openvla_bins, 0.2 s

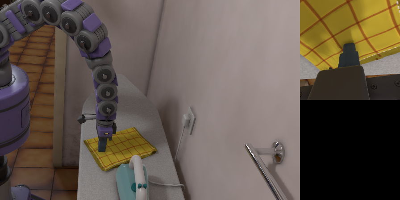R -193 194 1318, -16 86 49, 26 51 -82, 0. Base. Camera 1742, 16 -85 -49

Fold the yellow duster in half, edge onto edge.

122 126 131 127 132 130 0 128 128 128
